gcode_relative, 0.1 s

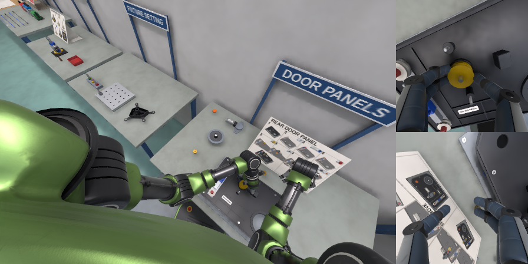R 475 -364 132, 0 0 -100, -71 70 0, 43, tips 0 -31 145, 12 30 147, -12 30 146. L 356 -157 79, 0 1 -100, -71 -71 -1, 40, tips 0 28 145, 12 -29 147, -12 -29 147. Base. Camera 97 24 930, 49 20 -85, 37 -93 0

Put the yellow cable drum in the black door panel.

T1 G91 G1 X0.0 Y0.0 Z0.0 A0.0 B0.0 C0.0 S43.9
T2 G91 G1 X0.0 Y0.0 Z0.0 A0.0 B0.0 C0.0 S25.3
